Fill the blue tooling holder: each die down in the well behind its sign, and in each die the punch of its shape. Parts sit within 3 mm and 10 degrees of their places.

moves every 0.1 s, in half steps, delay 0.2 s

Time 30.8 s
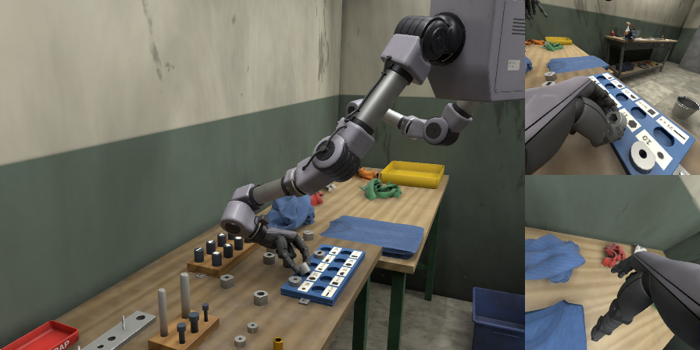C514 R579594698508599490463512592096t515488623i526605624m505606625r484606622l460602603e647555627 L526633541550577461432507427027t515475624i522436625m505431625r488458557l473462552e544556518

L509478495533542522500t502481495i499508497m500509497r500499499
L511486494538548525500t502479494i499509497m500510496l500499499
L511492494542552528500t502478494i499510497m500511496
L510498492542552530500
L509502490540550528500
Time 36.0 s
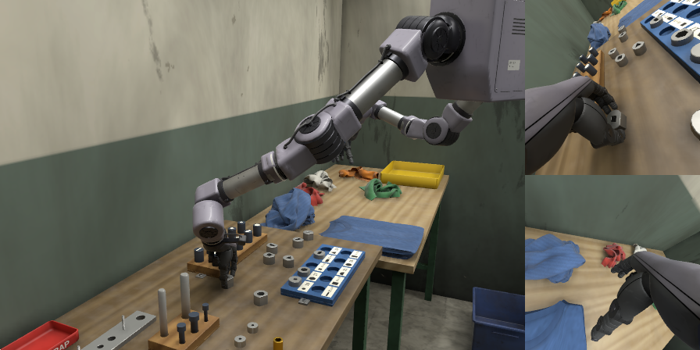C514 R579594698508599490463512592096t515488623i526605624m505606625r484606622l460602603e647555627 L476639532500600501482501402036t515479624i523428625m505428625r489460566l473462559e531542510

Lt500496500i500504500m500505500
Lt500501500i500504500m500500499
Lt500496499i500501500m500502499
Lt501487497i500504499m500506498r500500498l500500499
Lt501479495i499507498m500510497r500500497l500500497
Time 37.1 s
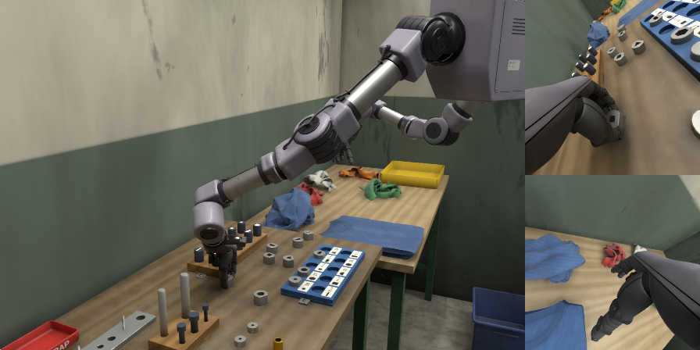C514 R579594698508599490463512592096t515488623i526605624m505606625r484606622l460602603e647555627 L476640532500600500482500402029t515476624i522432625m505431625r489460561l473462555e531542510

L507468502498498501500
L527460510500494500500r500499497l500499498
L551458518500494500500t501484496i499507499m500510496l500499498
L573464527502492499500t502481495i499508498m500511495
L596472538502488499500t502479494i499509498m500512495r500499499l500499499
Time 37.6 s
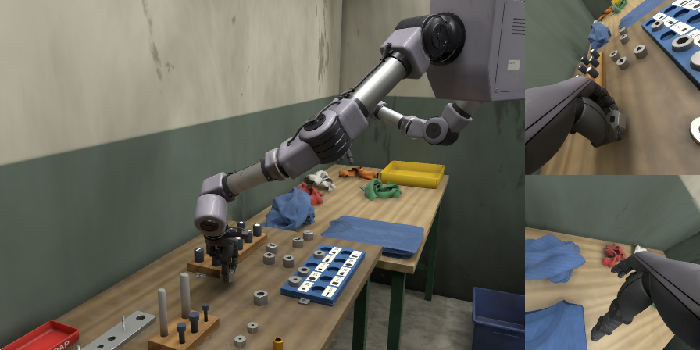C514 R579594698508599490463512592096t515488623i526605624m505606625r484606622l460602603e647555627 L479633533499600500484499401029t515476624i522432625m505431626r488459558l473461552e536536491

L618484545501486497500i499509498r500498499
L631494551501484497500
L633498553502484499500
L631498553502484499500
L622498550502484499500
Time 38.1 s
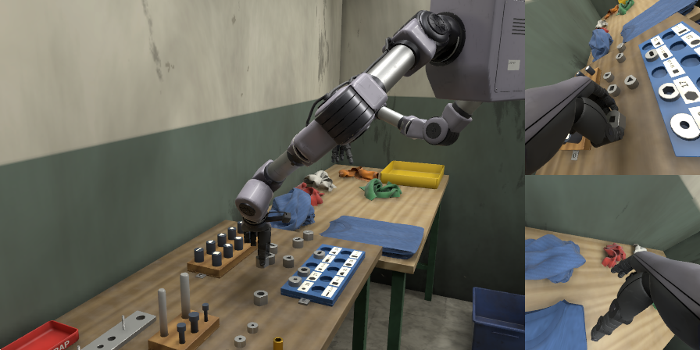C514 R579594698508599490463512592096t515488623i526605624m505606625r484606622l460602603e647555627 L507629543500600499496499400028t515476624i522432625m505432625r488457556l472460551e545526473

L605500546503486501500
L585506536503492501500
L552518520500496500500
L520524508
hold
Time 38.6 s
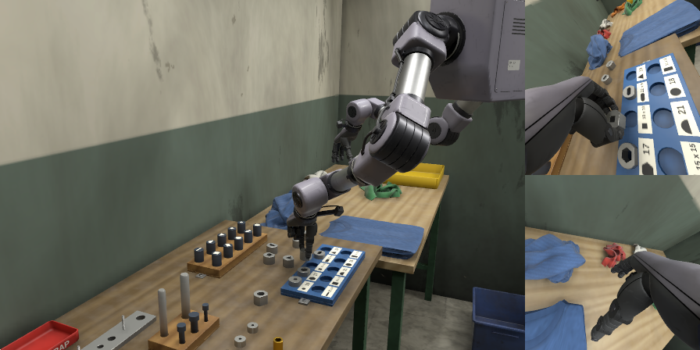C514 R580594698508599490463512592096t515488623i526605624m505606625r484606622l460602603e647555627 L534630554500600500507500400028t515476624i522432625m505432625r488457556l472460551e571541470

hold
L498500501
hold
hold
L501504497503500503500
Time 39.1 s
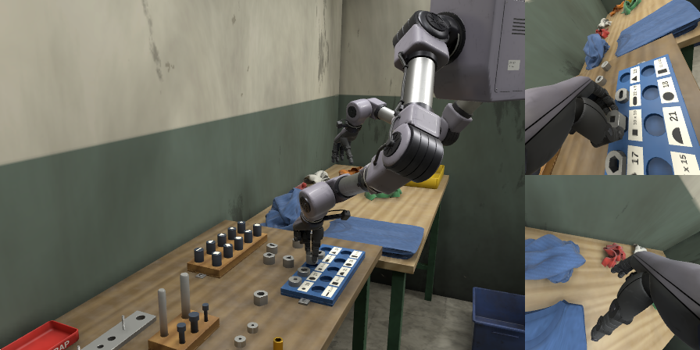C514 R579594698508599490463512592096t515488623i526605624m505606625r484606622l460602603e647555627 L535632554500600500507500400028t515476624i522432625m505432625r488457556l472460551e573543471

L501510497504502505500
L503516497503502503500
L501516502
hold
L500504500
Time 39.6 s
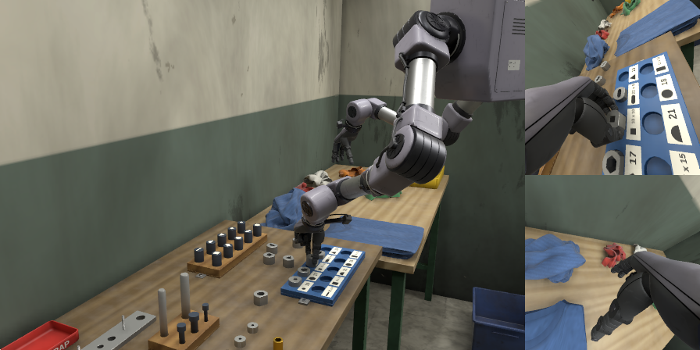C514 R579594698508599490463512592096t515488623i526605624m505606625r484606622l460602603e647555627 L536635554498600502506502400028t515476624i522432625m505432625r488457556l472460551e575545472

hold
hold
L500506500t501484496i499507498m500509497
L500512500t500495499i500502499m500503499
L500508500t500501500i500499500m500499500
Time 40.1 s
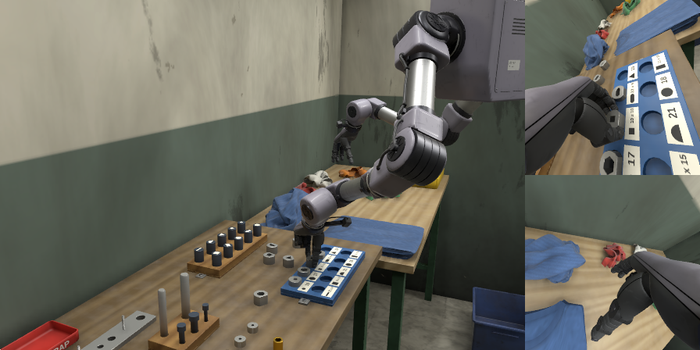C514 R579594698508599490463512592096t515488623i526605624m505606625r484606622l460602603e647555627 L536636554498600502506502400028t515476624i522432625m505432625r488457556l472460551e576546473

L500498500
L499486498t500501500i500499500
L496470501t500501500i500499500m500500499
L472460516t500503500i500497500m500497500
L447462531499500498500t500506500i501493500m500493500r500501503l500501502
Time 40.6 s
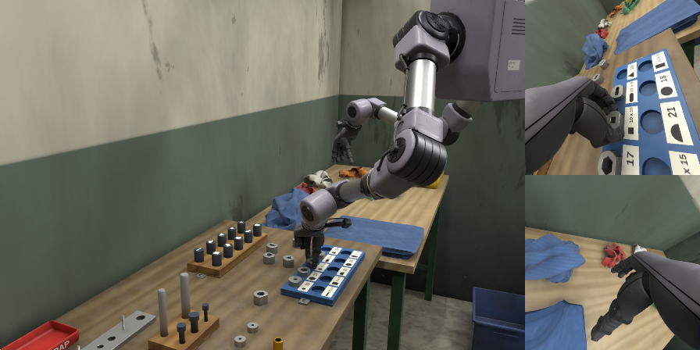C514 R580594698508599490463512592096t515488623i526605624m505606625r484606622l460602603e647555627 L536635554498600502506502400032t515478624i522431625m505430626r488457556l472460551e575544472

L430476542497500497500t500508500i501491500m500491500r500503506l501502505
L427494541t500506500r500503506l501502506
L449510531r500502506l500501505
L471518519499500498500r500500505l500500503
L489516506l500500502
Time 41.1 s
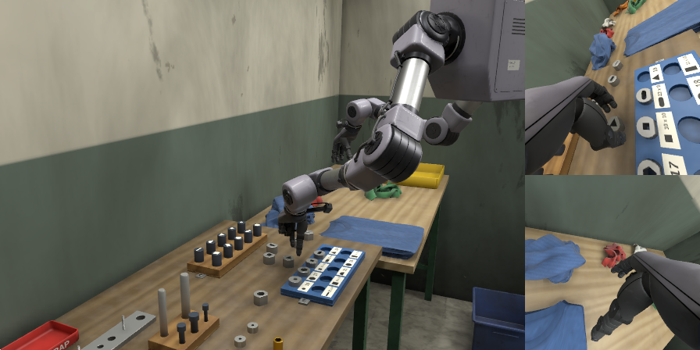C514 R579594698508599490463512592096t515488623i526605624m505606625r484606622l460602603e647555627 L521630562499600500506500400049t515485624i523421625m505421625r489460561l473462556e563546479

Lr500500502
hold
hold
L502518499t500498500i500501500m500502500
L502534499t500495500i500505500m500505500
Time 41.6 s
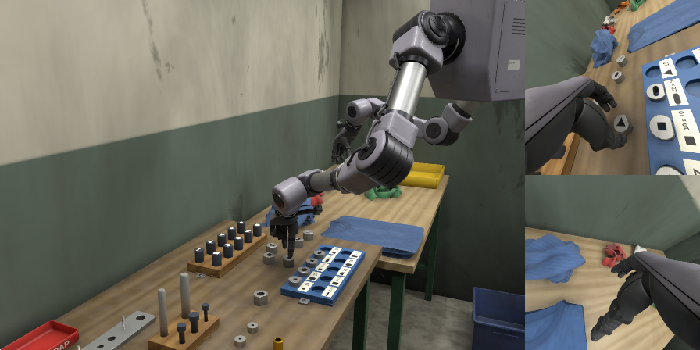C514 R579594698508599490463512592096t515488623i526605624m505606625r484606622l460602603e647555627 L519632564500600500506500400050t515486624i523421625m505420625r489460566l473462559e563548482

L503540501
L500532500t500495500i500504500m500505500
L498518501t500496500i500504500m500505500
Lt500496500i500504500m500505500
L500500500t500497500i500504500m500505500
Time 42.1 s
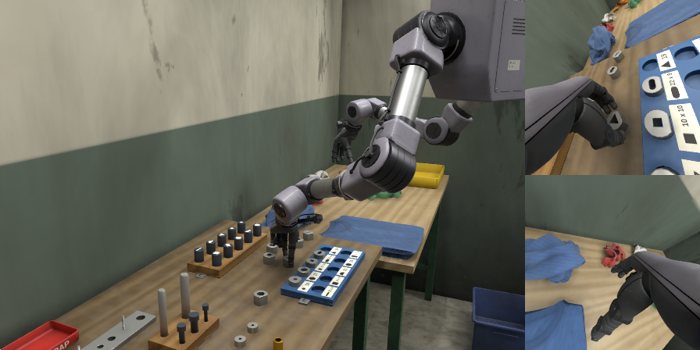C514 R579594698508599490463512592096t515488623i526605624m505606625r484606622l460602603e647555627 L519639564500600500506500400039t515481624i523426625m505426625r489460566l473462559e566553486

Lt500497500i500504500m500505500
Lt500496500i500504500m500501500
Lt500501500i500504500m500499500
Lt500499500i500499500m500501500
Lt501491498i500503499m500506498r500500499
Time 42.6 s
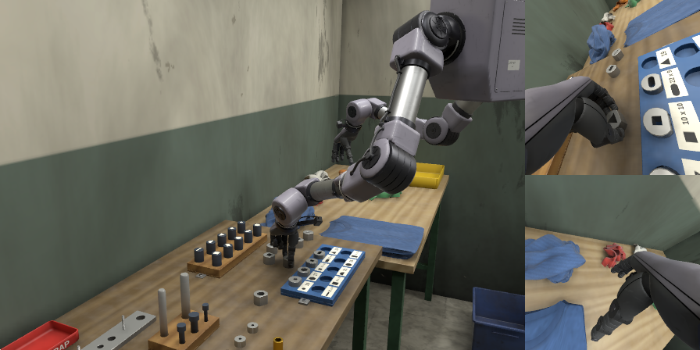C514 R579594698508599490463512592096t515488623i526605624m505606625r484606622l460602603e647555627 L519640564500600500506500400031t515478624i522431625m505431626r489460566l473462559e566553486

Lt501483496i500506498m500509497r500500497l500500497
Li499507498
Lr500500497
Li499507499m500508498r500500497l500500498
Lt501485497l500500498
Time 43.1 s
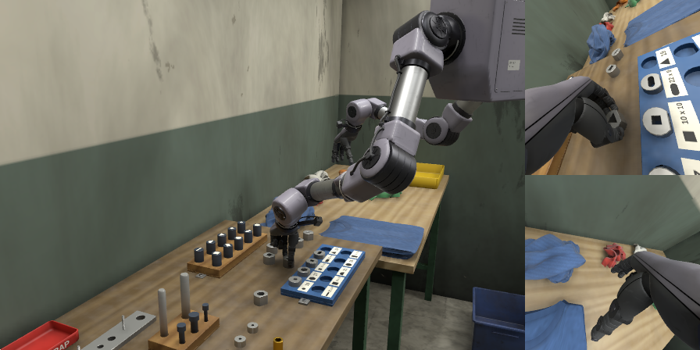C514 R579594698508599490463512592096t515488623i526605624m505606625r484606622l460602603e647555627 L519640564500600500506500400029t515476624i522432625m505432625r489460563l473462556e566553486

Lm500509497r500500497l500500498
Lt502484496r500499497l500499498
L498500501t502483496i499507498l500499498
Lr500499498l500499498
Lt502482496i499508498m500509497r500499498l500499498
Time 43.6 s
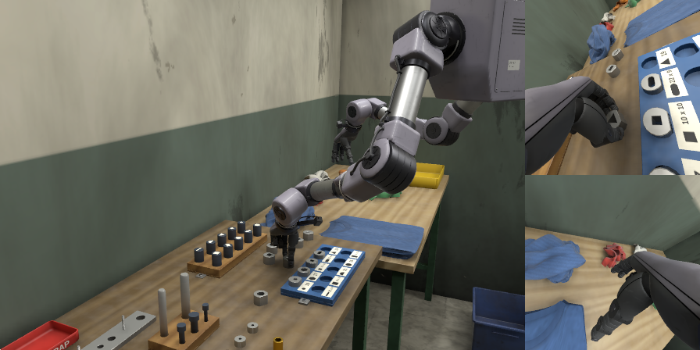C514 R579594698508599490463512592096t515488623i526605624m505606625r484606622l460602603e647555627 L519640564500600500506500400029t515476624i522433625m505432625r488459559l473462553e566553486

hold
Lt502481495r500499499l500499499
L503488501500502500500m500510497r500499499
L503470503500506500500i499509498
L519452512501514502500t501480494m500510496
L547438530500528500500i499510497
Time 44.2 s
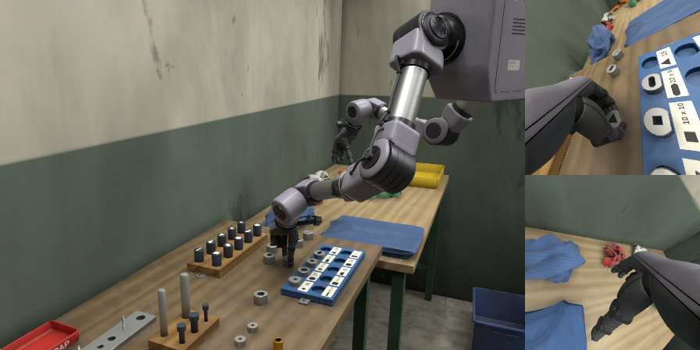C514 R580594698508599490463512592096t515488623i526605624m505606625r484606622l460602603e647555627 L519638564500600500505500400028t515476624i522432625m505432626r488458556l472460551e565552485

L580444552500542500500m500511495
L600468566500550500500
L605492569500548500500
L597506565499542498500
L572516549499530498500
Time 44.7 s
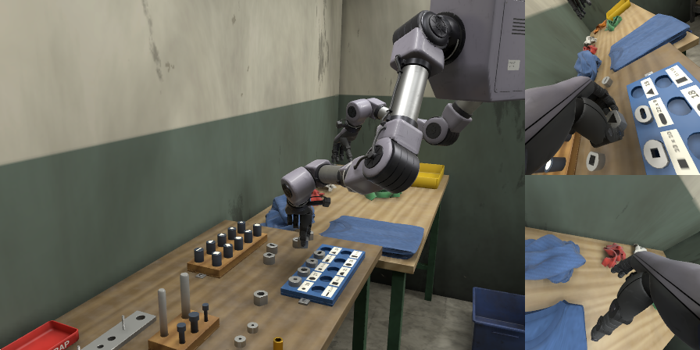C514 R579594698508599490463512592096t515488623i526605624m505606625r484606622l460602603e647555627 L539627576499600500470500405028t515476624i522433625m505433625r488457556l472460551e573558490

L540528528499516498500
L516528509500506500500
Lt503479495m500510497
hold
hold
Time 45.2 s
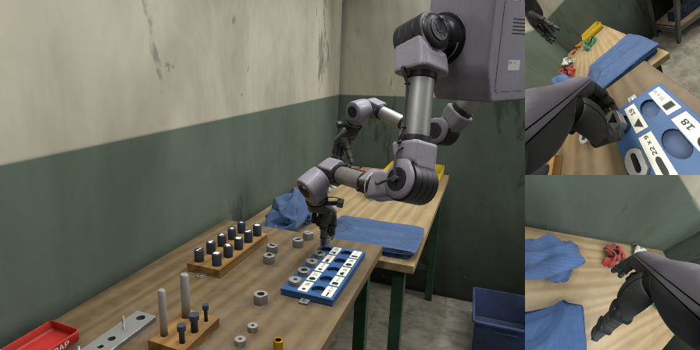C514 R579594698508599490463512592096t515488623i526605624m505606625r484606622l460602603e647555627 L549632583499600500456499410028t515476624i522433625m505433625r488457556l472460551e584565501

hold
L500504500500502500500
L499510498499504503500
L500516500
L500516500
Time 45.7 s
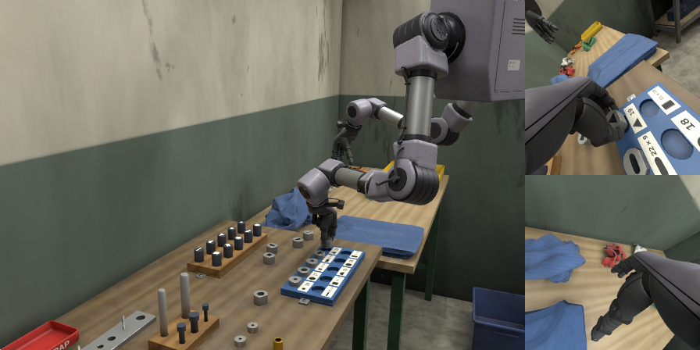C514 R579594698508599490463512592096t515488623i526605624m505606625r484606622l460602603e647555627 L549633583499600499455499411028t515476624i522433625m505432626r488457556l472460551e584566501

L500510500
L500504500
hold
hold
L500504500t501484496i499507498m500508497
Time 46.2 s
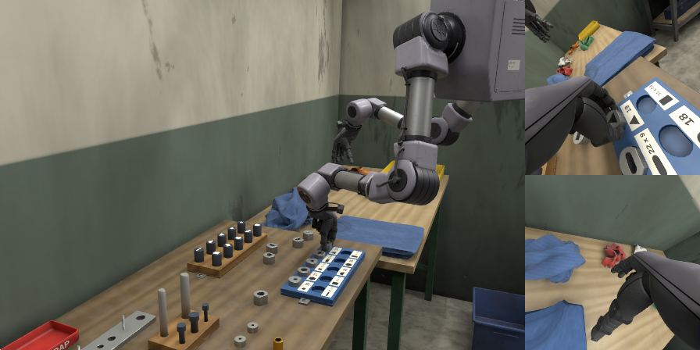C514 R579594698508599490463512592096t515488623i526605624m505606625r484606622l460602603e647555627 L549636583498600499455499411028t515476624i522433625m505432626r488457556l472460551e585566502

L500510500t500495499i500502499m500503499
Lt500501500i500499500m500499500
L500498500
L499482498i500499500m500499500
L498468505500506500500t501500500i500499500m500499500
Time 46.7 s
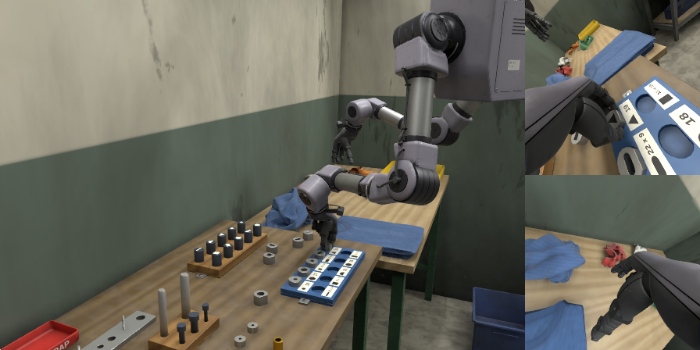C514 R579594698508599490463512592096t515488623i526605624m505606625r484606622l460602603e647555627 L549637583498600499455499411031t515478625i522431625m505432626r488457556l472460551e585566503

L486462537500528500500t500502500i500497500m500497500
L473466573499552498500t500506500i501493500m500493500r500501503l500501502
L464478602499572498500t500508500i501491500m500490500r500502506l501502505
L460490610499582498500t500506500m500493500r500503507l501502506
L464498608499580498500r500501506l500501505
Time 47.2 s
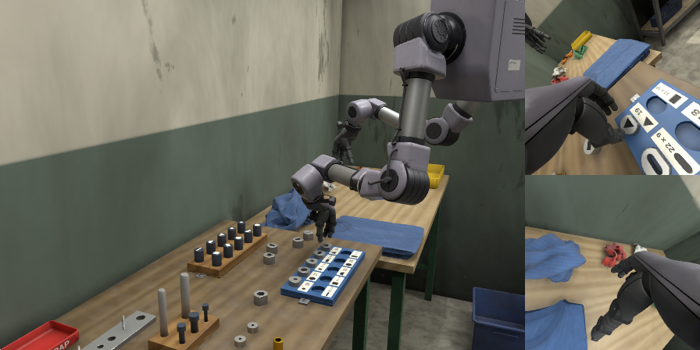C514 R579594698508599490463512592096t515488623i526605624m505606625r484606622l460602603e647555627 L546630592498600500434499425040t515481625i523426625m505426626r488458557l472461552e577570520

L468500596499566498500r500500504l500500504
L479508567499544498500r500500503
L487516536500524500500
L496516512
hold
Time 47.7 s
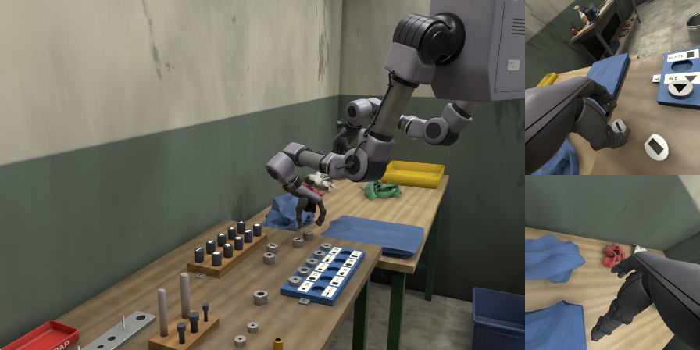C514 R579594698508599490463512592096t515488623i526605624m505606625r484606622l460602603e647555627 L538631616500600500404500473050t515486624i523421625m505421626r489460566l473462559e567564557

L500500500500500500500
hold
L500500500
L500502500t500498500i500501501m500502500
L500518500t500495500i500505501m500506500
L500534500t500495500i500505500
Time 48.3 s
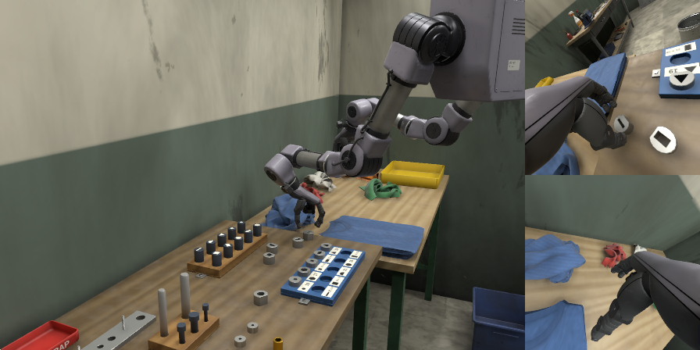C514 R579594698508599490463512592096t515488623i526605624m505606625r484606622l460602603e647555627 L538632616500600500404500474050t515486624i523421625m505421626r489460566l473462559e567564558

L500536500t500495500i499506500m500506500
L500530500t500496500i499507500m500506500
L499520498t500496500m500506500
Lt500496500i499507500m500506500
Lt500495500i499507500m500500499
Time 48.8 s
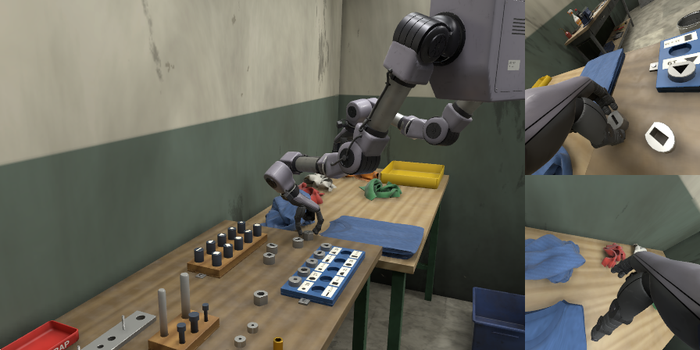C514 R579594698508599490463512592096t515488623i526605624m505606625r484606622l460602603e647555627 L538639616500600500404500474034t515479625i523430626m505430626r489460566l473462559e566563561

Lt500495499i500504499m500503499
L500500500t501486497i500506498m500506498r500499498l500500498
Lt501484496i499507497m500508497r500500497
Ll500500497
Lt501484496i499509497m500509497r500500497
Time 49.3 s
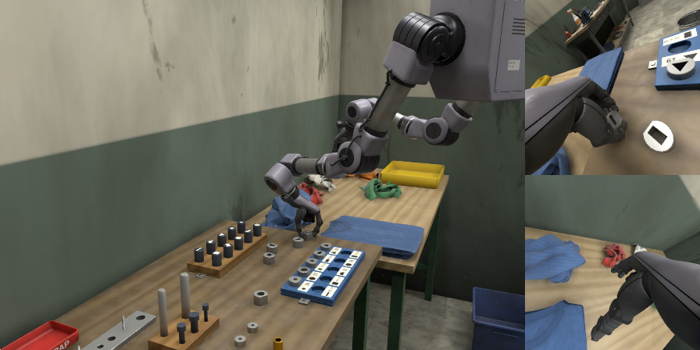C514 R579594698508599490463512592096t515488623i526605624m505606625r484606622l460602603e647555627 L538640616500600500404500474029t515477625i522433626m505432625r489460565l473462558e566563561

Li499509498r500500497l500500498
Ll500500498
Lr500500497l500500498
hold
L500496500r500499497l500499498
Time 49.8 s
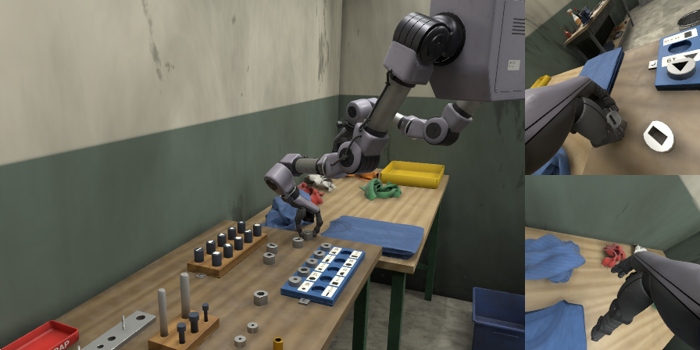C514 R579594698508599490463512592096t515488623i526605624m505606625r484606622l460602603e647555627 L538640616500600500404500474029t515477624i522433625m505433625r489460560l473462555e566563561

L499486498500498500500
L500472494500496500500
L499456468500492500500r500499499l500499498
L499444437500488500500t502482496
L499452401500484500500t502480495i499510497m500510497r500499499
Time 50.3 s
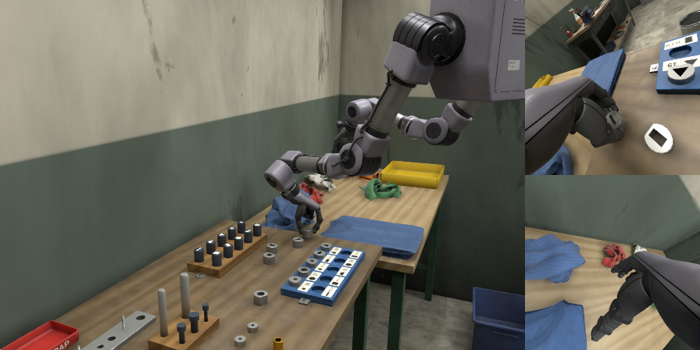C514 R579594698508599490463512592096t515488623i526605624m505606625r484606622l460602603e647555627 L538634614500600500404500471029t515477624i522433626m505433625r488459557l472461552e567565555

L498470382500480500500t502478494i499511497m500511496r500499499l500499499
L498484369499476498500t502477494i499512497
L498492369499476498500
L498498369499474498500
L498500367500472500500
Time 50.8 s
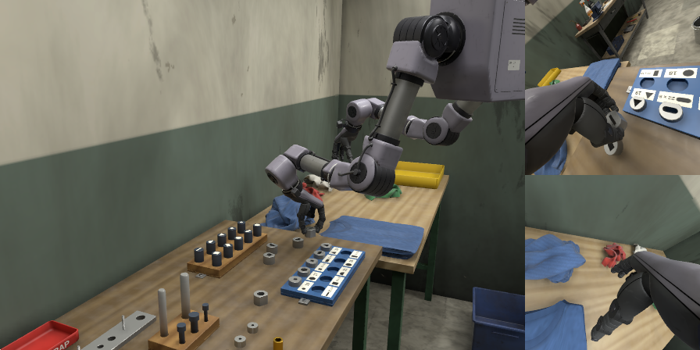C514 R579594698508599490463512592096t515488623i526605624m505606625r484606622l460602603e647555627 L537627584500600500411500454028t515477624i522434626m505433625r488457556l472460550e565566516

L498500369500472500500
L498500369502474499500
L498500367502474499500
L496500370500474500500
L497500372500476500500
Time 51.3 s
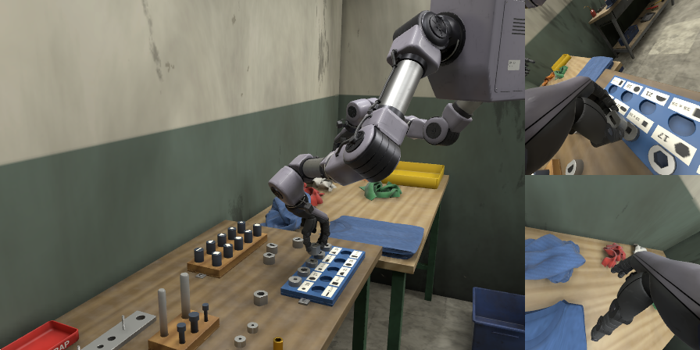C514 R579594698508599490463512592096t515488623i526605624m505606625r484606622l460602603e647555627 L537627547500600500427500432028t515477624i522434626m505433625r488457556l472459550e553538477

L496502374500480500500
L495508389500484500500
L496516412500486500500
L500524451
L502526480
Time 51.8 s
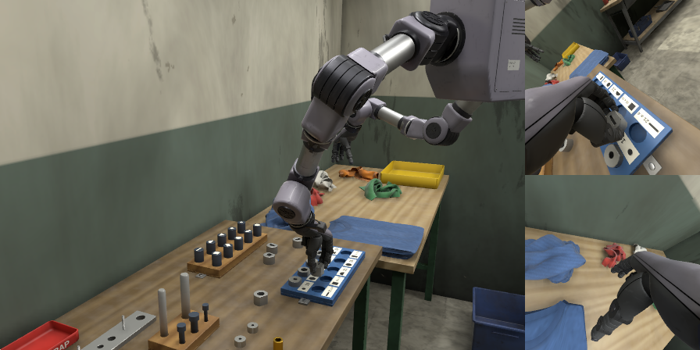C514 R579594698508599490463512592096t515488623i526605624m505606625r484606622l460602603e647555627 L536629521499600500437500422028t515477624i522434626m505433625r488457556l472459550e538509471

L502518499
hold
hold
hold
L499504498
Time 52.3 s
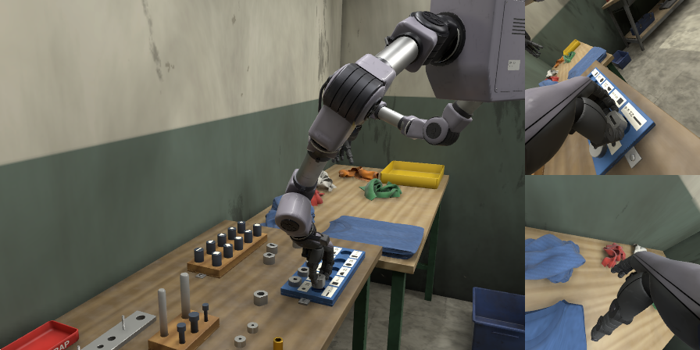C514 R579594698508599490463512592096t515488623i526605624m505606625r484606622l460602603e647555627 L536632519500600500438500421028t515477624i522434626m505433625r488457556l472459550e542514469

L499510496501500502500
L499516498t503477493
L500516500501500502500
L501510502
L500504500
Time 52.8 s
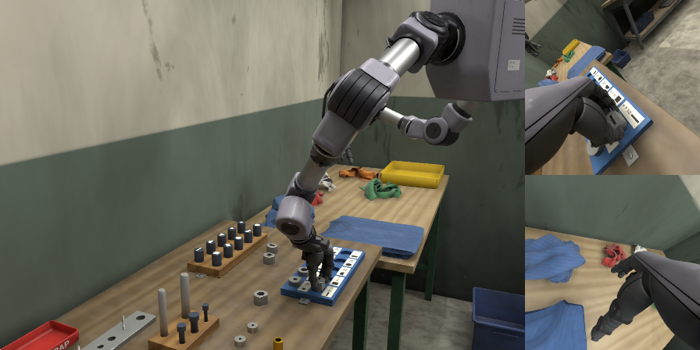C514 R579594698508599490463512592096t515488623i526605624m505606625r484606622l460602603e647555627 L536635518499600501438500421028t515476624i522434626m505433625r488457556l472459550e546518468

hold
hold
L500506500t502483496i499509497m500509497
L500510500t501494499i500503499m500503499
Lt500501500i500499500m500499500
